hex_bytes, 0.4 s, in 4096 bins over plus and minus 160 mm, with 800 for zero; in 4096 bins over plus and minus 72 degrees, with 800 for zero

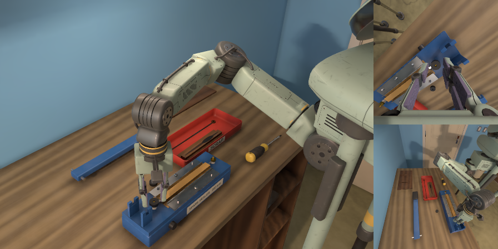R -54 686 672, 0 100 0, -99 0 -17, 33. Base. Camera 793, 2 57 82, 100 -4 0

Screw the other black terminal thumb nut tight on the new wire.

6997DE66C7FE8044E5A7C800800800
